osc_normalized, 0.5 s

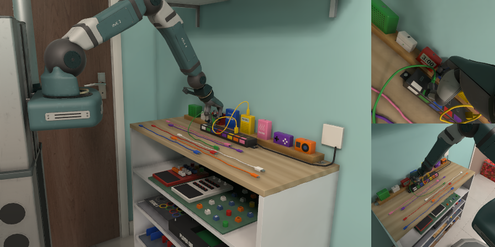R 642 254 40, 1 7 -100, 95 30 3, 5, tips 18 33 107, 18 59 108, 7 45 63. Base. Camera 89 -1000 376, 31 92 -24, 95 -32 1

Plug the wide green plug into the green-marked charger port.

[0.006, -0.022, -0.021, -0.016, -0.001, 0.002, 1.00, 0.000, 0.000, 0.000, 0.000, 0.000, 0.000, 0.000, 0.000, 0.000, 0.000, 0.000, 0.000]
